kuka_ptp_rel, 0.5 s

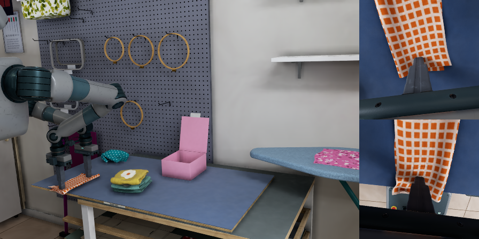R joints 79 2 -127 112 63 -61 122, 371 35 26, 0 0 -100, -2 -100 0, 0. L joints 68 18 -102 91 68 -73 -102, 550 33 26, 0 0 -100, 2 100 0, 0. Torso joints 744. Base. Camera -739 -1284 657, 85 49 -20, 49 -87 -4

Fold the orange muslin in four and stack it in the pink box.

R: PTP_REL {A1 -0.01, A2 0.31, A3 -0.09, A4 0.34, A5 -0.27, A6 -0.03, A7 0.11}
R: GRIP(0.3)
L: PTP_REL {A1 -0.04, A2 -1.19, A3 0.24, A4 -1.38, A5 0.29, A6 -0.14, A7 -0.30}
